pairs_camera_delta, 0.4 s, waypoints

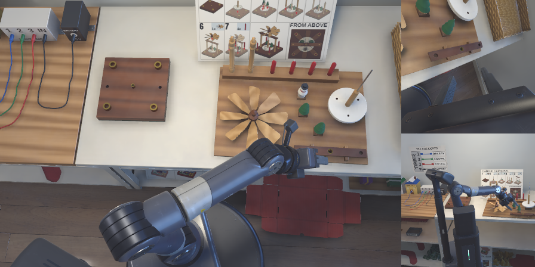R 300 78 1039, 69 11 71, 72 -17 -67, 56. Base. Camera 1156, -7 -34 -94

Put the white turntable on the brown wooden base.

position x=+17 y=-41 z=+9 rotation rx=+15.3 ry=-0.8 rz=+8.7
